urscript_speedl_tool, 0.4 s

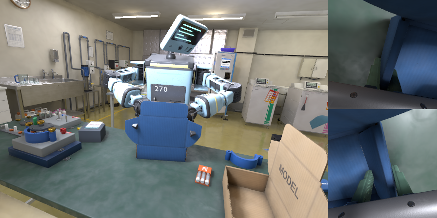R -89 408 755, 2 100 0, -100 2 4, 37. L 133 426 746, 0 100 -1, -100 0 3, 9. Base. Camera 449, 2 27 96, 100 -6 0

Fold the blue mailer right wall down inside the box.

speedl(in_tool([0.000, 0.030, 0.026, -0.29, 0.01, 0.00]), a=5) # right
rq_move(209) # right
speedl(in_tool([0.000, 0.000, 0.000, 0.00, 0.00, 0.00]), a=5) # left
rq_move(255) # left
set_base([0.000, 0.000, 0.000])
